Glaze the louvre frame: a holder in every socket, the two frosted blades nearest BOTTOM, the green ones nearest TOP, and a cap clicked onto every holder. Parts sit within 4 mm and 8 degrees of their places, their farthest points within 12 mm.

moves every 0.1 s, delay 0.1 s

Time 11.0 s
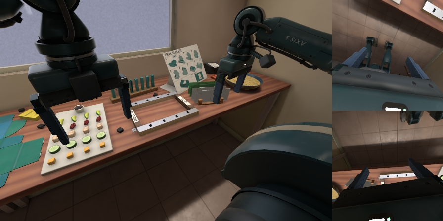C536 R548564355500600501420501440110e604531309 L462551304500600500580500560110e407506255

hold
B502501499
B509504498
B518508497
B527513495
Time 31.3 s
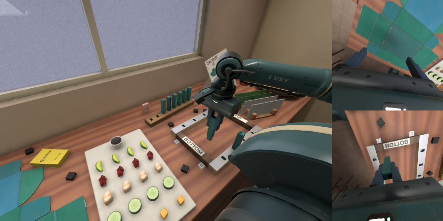C536 R542587339500600501438499579020e608536303 L365573231500600500558500581110e380541161

R531504475e518486452
R520506484500501500500e510492468
R510508493
R503508498500501500500
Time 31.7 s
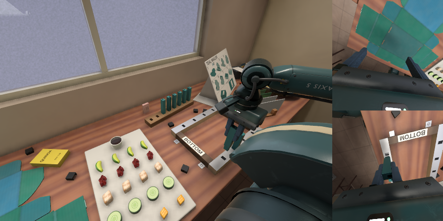C536 R551589332500600501440499580020e613532289 L365573231500600500558500581110e380542161

R501506500
hold
hold
hold
R500509500
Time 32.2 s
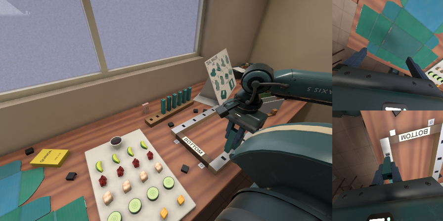C536 R551591331500600501440499580020e613532288 L365573230500600500558500581110e380542161

R500518500
R500524500
R500524500
R500522500
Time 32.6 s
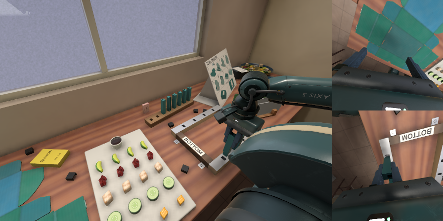C536 R551598331500600501440500580020e613531289 L365573230500600500558500581110e380542161

R500519500
R500516500
R500516500
R500513500
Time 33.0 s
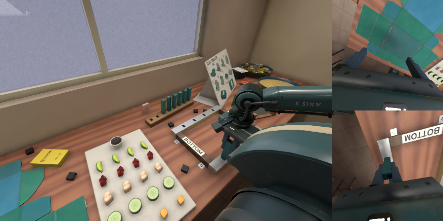C536 R551605332500600501440499580020e612531291 L365573231500600500558500581110e380542161

R500510500
hold
hold
R500506500500500500515
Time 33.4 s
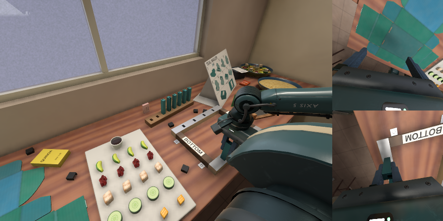C536 R551607332500600501440499580020e612531292 L365574231500600500558500581110e380542161

R500503500
R500501501
R500496500500500500500
R500496500
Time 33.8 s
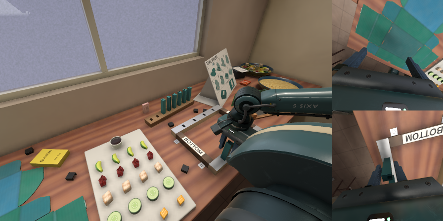C536 R551607331500600501440499580035e612531292 L365573230500600500558500581110e380541161

R500496500
R500489500
R500480500e503502493
R499471500e503504493
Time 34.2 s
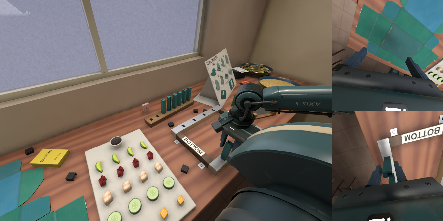C536 R551603331500600501440499580035e612531291 L365573231500600500558500581110e380541161

R498467503
R491475514499499500500
R483486527499498500500
R475495539500497500500
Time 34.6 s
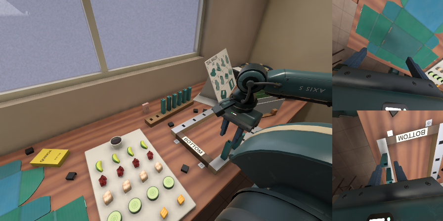C536 R548592336500600501440499580035e612532292 L365573231500600500558500581110e380541161

R471497545500497500500
R469498547500497500500
R468499548500496500500
R468499549501496500500
